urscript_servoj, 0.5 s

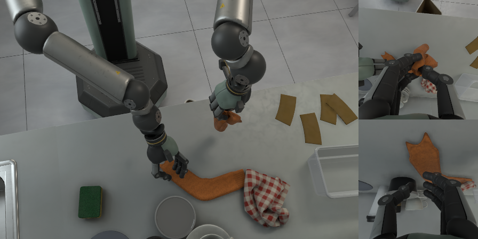R joints 97 -8 -111 50 -48 -5 41, 762 130 863, 55 23 -80, -39 92 0, 17, tips 0 -16 144, 23 18 146, 0 18 146, -23 18 146. L joints 131 23 -142 71 -72 46 38, 635 302 1011, 0 -1 -100, -1 100 -1, 0, tips 0 6 143, 23 -2 144, 0 -12 147, -23 -2 144. Torso joints 625. Base. Camera 927 49 1786, -34 14 -93, 21 98 7
servoj([1.6867, -0.1461, -1.9399, 0.8759, -0.8390, -0.0796, 0.7101]) # right
rq_move(221) # right
set_thumb([0.000, -0.016, 0.144]) # right
set_index([0.023, 0.018, 0.146]) # right
set_middle([0.000, 0.018, 0.146]) # right
set_ring([-0.023, 0.018, 0.146]) # right
servoj([2.2931, 0.3967, -2.4833, 1.2305, -1.2567, 0.8074, 0.6692]) # left
rq_move(255) # left
set_thumb([0.000, 0.006, 0.143]) # left
set_index([0.023, -0.002, 0.144]) # left
set_middle([0.000, -0.012, 0.147]) # left
set_ring([-0.023, -0.002, 0.144]) # left
set_torso([0.625])
set_base([0.000, 0.000, 0.0000])

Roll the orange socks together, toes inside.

servoj([1.6871, -0.1413, -1.9395, 0.8831, -0.8371, -0.0838, 0.7123]) # right
rq_move(216) # right
set_thumb([0.000, -0.019, 0.145]) # right
set_index([0.023, 0.018, 0.147]) # right
set_middle([0.000, 0.018, 0.147]) # right
set_ring([-0.023, 0.018, 0.147]) # right
servoj([2.2945, 0.3987, -2.4813, 1.2354, -1.2573, 0.8053, 0.6718]) # left
set_thumb([0.000, -0.002, 0.139]) # left
set_index([0.023, -0.001, 0.144]) # left
set_middle([0.000, -0.001, 0.144]) # left
set_ring([-0.023, -0.001, 0.143]) # left
set_base([0.000, 0.000, -0.0001])
